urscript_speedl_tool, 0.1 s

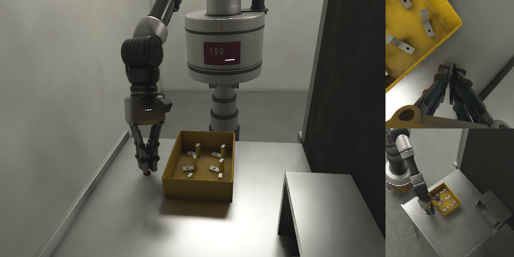R -133 393 531, -4 93 -36, -88 -20 -43, 7. Camera 433, -3 50 87, 100 6 0

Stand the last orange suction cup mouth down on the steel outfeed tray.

speedl(in_tool([-0.001, 0.001, 0.008, 0.00, 0.00, 0.00]), a=5)
rq_move(239)
